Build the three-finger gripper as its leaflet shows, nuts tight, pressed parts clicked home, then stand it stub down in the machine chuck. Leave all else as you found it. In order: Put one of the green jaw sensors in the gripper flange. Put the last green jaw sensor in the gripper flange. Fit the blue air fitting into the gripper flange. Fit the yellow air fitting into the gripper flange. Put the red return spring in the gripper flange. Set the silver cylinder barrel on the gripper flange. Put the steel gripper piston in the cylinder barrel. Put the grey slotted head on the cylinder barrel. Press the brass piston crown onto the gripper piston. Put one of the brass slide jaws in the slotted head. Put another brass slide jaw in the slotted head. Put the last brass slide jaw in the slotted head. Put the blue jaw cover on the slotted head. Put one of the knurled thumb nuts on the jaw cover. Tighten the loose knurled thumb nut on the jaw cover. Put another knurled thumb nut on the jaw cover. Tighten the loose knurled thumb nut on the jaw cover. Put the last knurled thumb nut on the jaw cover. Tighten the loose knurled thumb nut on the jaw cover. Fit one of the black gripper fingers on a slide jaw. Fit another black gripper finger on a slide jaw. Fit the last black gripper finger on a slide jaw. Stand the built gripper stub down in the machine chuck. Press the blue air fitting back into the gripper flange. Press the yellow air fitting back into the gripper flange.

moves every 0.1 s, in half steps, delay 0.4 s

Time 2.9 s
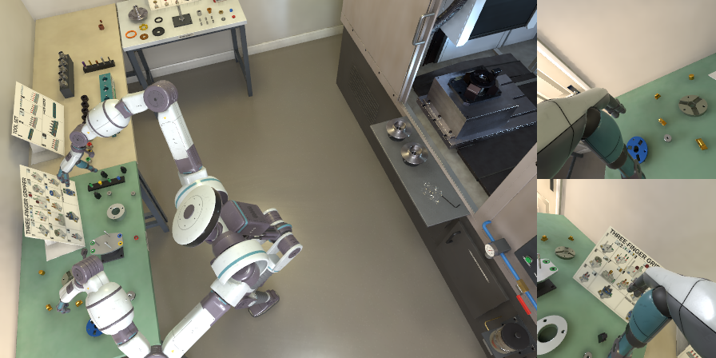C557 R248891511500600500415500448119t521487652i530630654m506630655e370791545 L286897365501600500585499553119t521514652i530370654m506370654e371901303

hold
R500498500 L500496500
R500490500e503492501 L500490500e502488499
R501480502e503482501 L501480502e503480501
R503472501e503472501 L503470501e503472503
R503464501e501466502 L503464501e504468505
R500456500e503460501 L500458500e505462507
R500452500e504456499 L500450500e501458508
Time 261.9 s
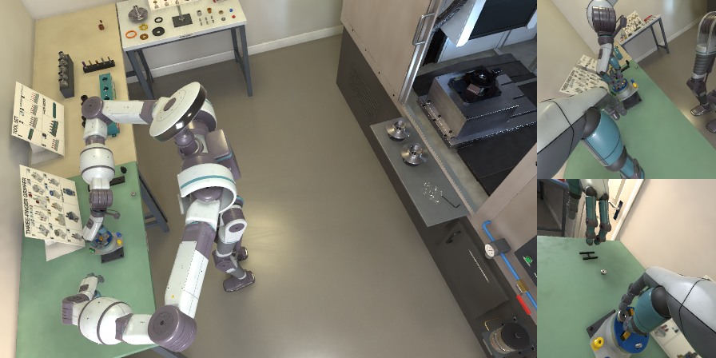C557 R286910434500600500433500426003t510541654i533573655m509555587e280837567 L303902369500600500535500406108t522506653i530378655m506378655e410809317

Rt504497500i499504500
Rt503496500i500505500
Rt498497499i503504499
Rt491501500i509500500
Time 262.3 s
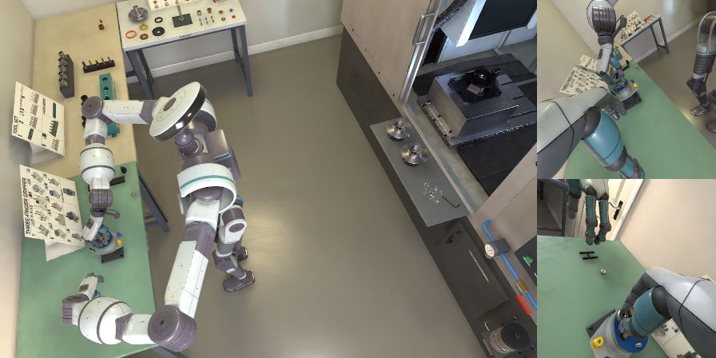C557 R285910435500600500433500426008t518537654i524576655m509555587e280836567 L303902369500600500535500406108t522506653i530378655m506378655e410809317

Rt485506500i514495500
Rt485509500i514491500
Rt491509499i508491499
Rt499509499i500492499
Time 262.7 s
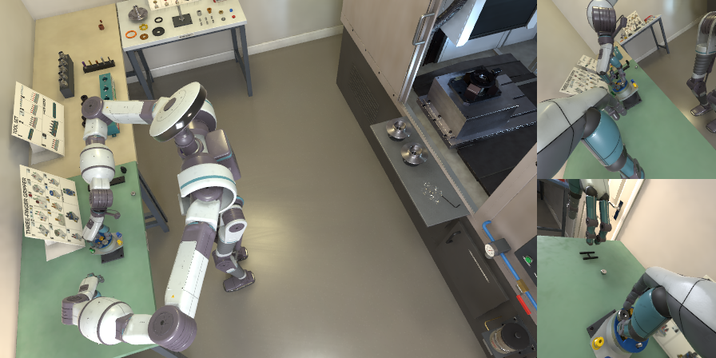C557 R286910435500600500433500426015t519533654i526581655m509555588e280837567 L303902369500600500535500406108t522506653i530378655m506378655e410809317

Rt506509499i495491498
Rt508508500i494492499
Rt508504501i496494499
Rt508503500i496495498
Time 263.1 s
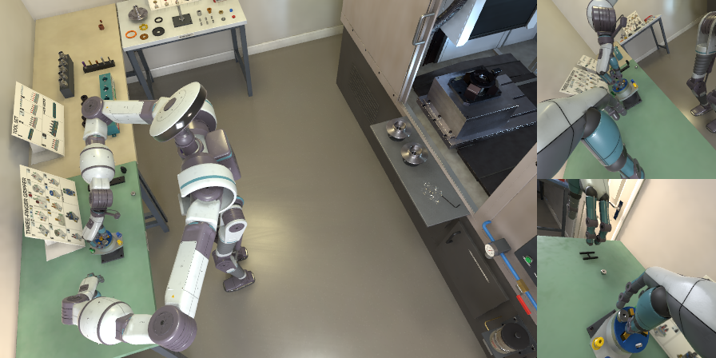C557 R286910434501600500433500426003t504541654i541573655m509555588e279836567 L303902369500600500535500406108t522506653i530378655m506378655e410809317

Rt509503500i495496498
Rt510502499i494497498
Rt511502499i493496498
Rt512503498i493495497
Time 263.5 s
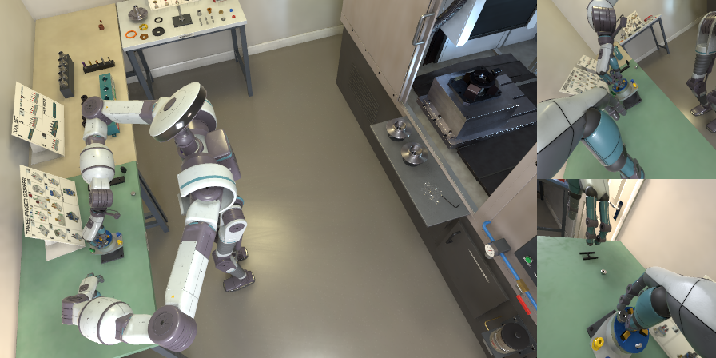C557 R286910434500600500433500426000t507545654i538570656m509555588e279836567 L303902369500600500535500406108t521506653i530378655m506378655e410809317

Rt512505498i494495497
Rt511506498i495494497
Rt510507499i497494498
Rt506497500i498503500
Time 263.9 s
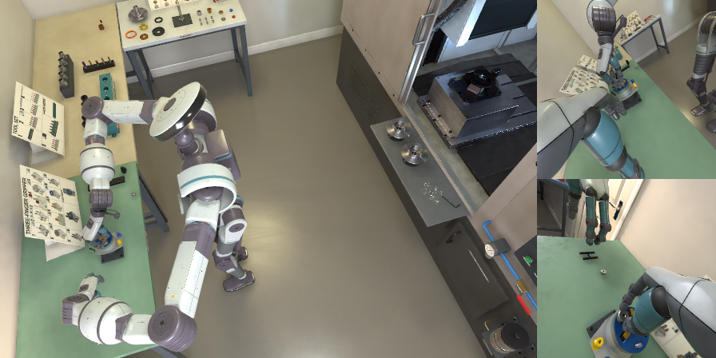C557 R286910434500600500433500426004t511540654i531574656m509555588e280836567 L303902369500600500535500406108t521506653i530378655m506378655e410809317

Rt504495500i499506500
Rt502495500i501505500
Rt494498500i506502500
Rt487503500i512497500
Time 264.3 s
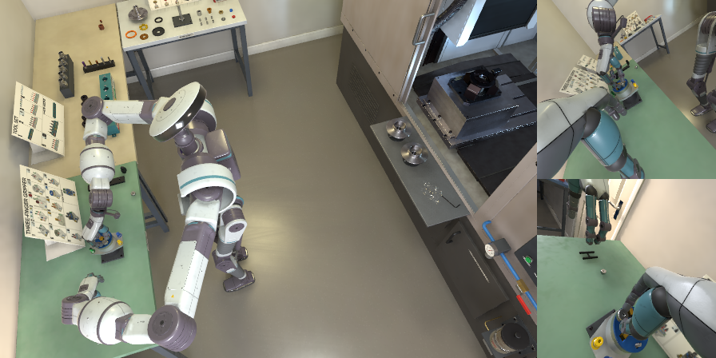C557 R285911435500600500433500426007t517538654i524576655m509555588e280837567 L303902369500600500535500406108t522506653i530378655m506378655e410809317

Rt484508500i514492500
Rt489510500i511491500
Rt497509500i504492500
Rt504509500i497492499
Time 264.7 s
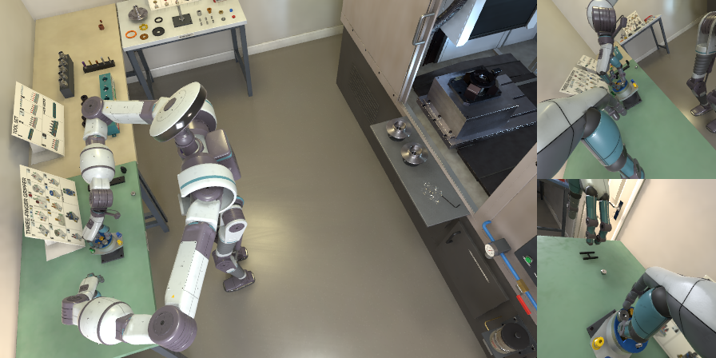C557 R286910434500600500433500426015t517533654i528580655m509555588e280837567 L303902369500600500535500406108t522506653i530378655m506378655e410809317

Rt507509499i494491498
Rt507505500i495494498
Rt507504500i496495498
Rt508503500i496496498
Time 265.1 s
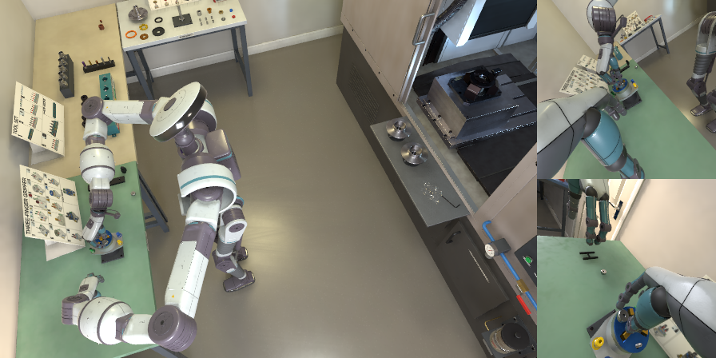C557 R286910435501600500433500426000t504543654i541571655m509555588e279836567 L303902369500600500535500406108t522506653i530378655m506378655e410809317

Rt510503499i495496498
Rt511502499i494496498
Rt512503499i493496498
Rt513504499i493495498
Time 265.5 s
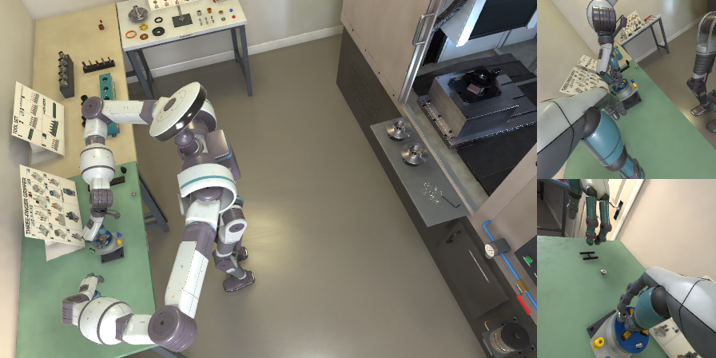C557 R286910434500600500433500426000t507545654i537570655m509555588e279837567 L303902369500600500535500406108t522506653i530378655m506378655e410809317

Rt512505499i493494498
Rt511506499i495494498
Rt507497500i497502500
Rt506494500i499505500
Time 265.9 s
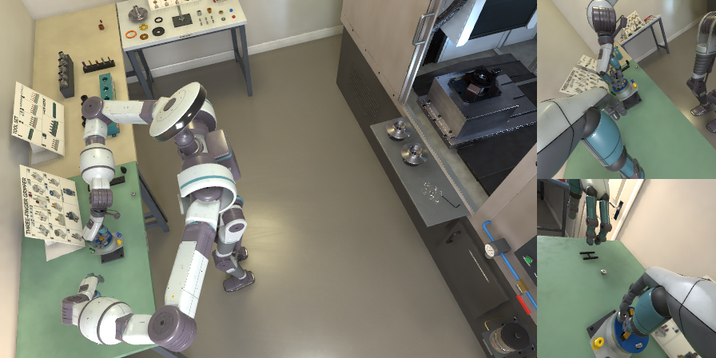C557 R286910434500600500433500426004t511540654i531574656m509555588e280837567 L303902369500600500535500406108t522506653i530378655m506378655e410809317

Rt504493500i500506500
Rt498497500i504504500
Rt490501500i510499500
Rt485507500i515494500
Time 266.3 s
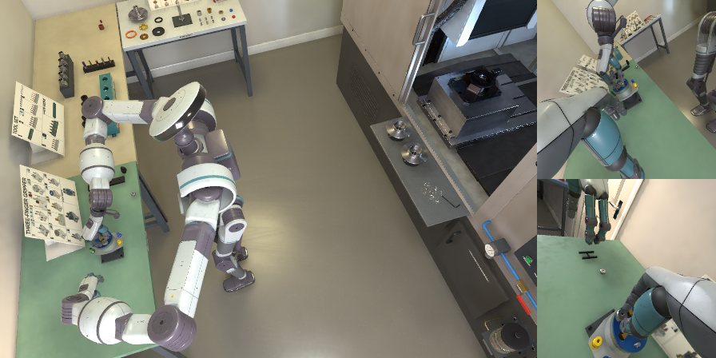C557 R285910435500600500433500426008t517538654i524576655m509555588e280836567 L303902369500600500535500406108t522506653i530378655m506378655e410809317

Rt486509500i513491500
Rt493509500i506492499
Rt501509500i499491499
Rt507510499i495491498
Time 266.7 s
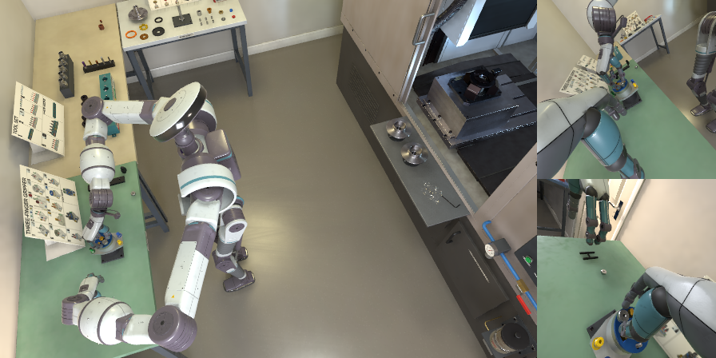C557 R286910434500600500433500426014t513534654i531580656m509555588e280837567 L303902369500600500535500406108t522506653i530378655m506378655e410809317

Rt509507500
Rt507504500i496494498
Rt507503500i495495498
Rt508503500i494496498
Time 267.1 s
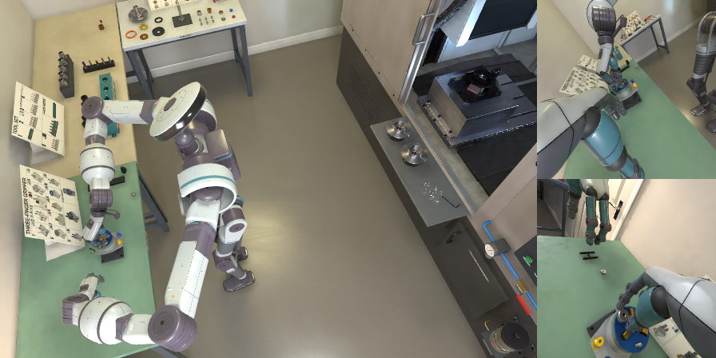C557 R286910434501600500433500426000t505544654i540570655m509556588e279836567 L303902369500600500535500406108t522506653i530378655m506378655e410809317

Rt510502499i494496498
Rt512502499i494496498
Rt513502499i493496498
Rt513503499i493495498
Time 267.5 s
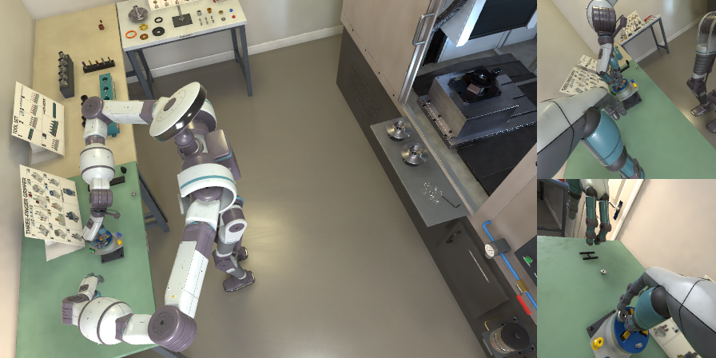C557 R286910434501600500433500426000t507544654i536571656m509555588e280837567 L303902369500600500535500406108t522506653i530378655m506378655e410809317

Rt513504499i494494498
Rt509496501i497502500
Rt507494501i499505500
Rt506492501i500507500
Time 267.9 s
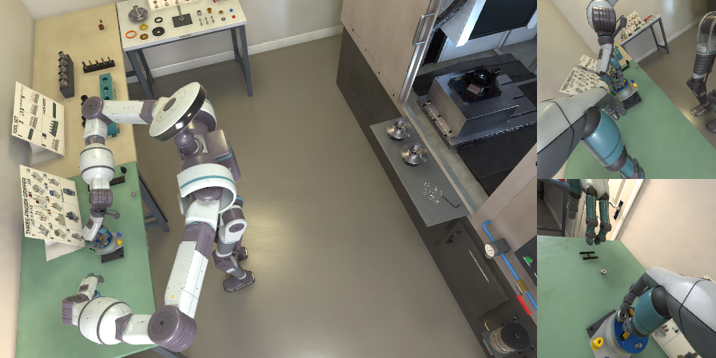C557 R285911435500600500433500426004t511541653i529575656m509555588e280837567 L303902369500600500535500406108t522506653i530378655m506378655e410809317

Rt500496500i502504500
Rt493500500i508501500
Rt486505500i513496500
Rt485509500i514492500
